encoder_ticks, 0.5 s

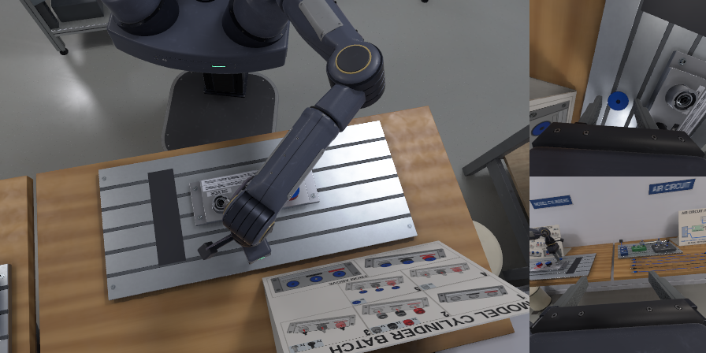R joints 91 1 -4 108 63 97 47, 237 -498 274, 91 30 -30, 31 -95 -2, 110. L joints 21 69 53 61 110 -81 -28, 620 187 23, 0 0 -100, -86 -50 0, 55. Torso joints 535. Base. Camera 759 202 876, -32 1 -95, -10 99 4
3086,2057,2003,3275,2769,3155,2578,110,2285,2834,2655,2747,3298,1124,1725,55,535,0,0,2048

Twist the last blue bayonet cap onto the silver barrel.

3086,2057,2003,3275,2769,3155,2578,110,2284,2841,2649,2745,3296,1130,1742,0,535,0,0,2048
